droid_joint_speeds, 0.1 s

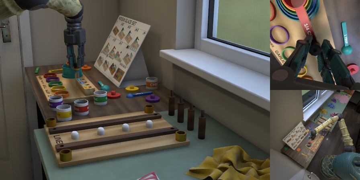R joints 122 46 60 113 -72 -77 -165, 677 -196 107, 0 -1 -100, 70 -72 1, 25. Torso joints 503. Base. Camera 89 -1734 497, 47 83 -30, 87 -50 0

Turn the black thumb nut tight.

[0.05, -0.02, -0.08, 0.00, 0.03, 0.05, 0.53, 0.84, 0.001, 0.000, 0.000, 0.00]
